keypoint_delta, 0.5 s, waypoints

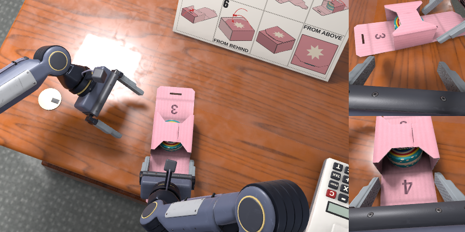R -13 1279 307, 6 70 71, 100 0 -8, 95. L -114 1247 427, 70 64 -32, -42 0 -91, 110. Base. Camera 1294, 0 95 32, 100 0 0

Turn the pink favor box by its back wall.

R510497501501501491477501506 L500500500 B500500500
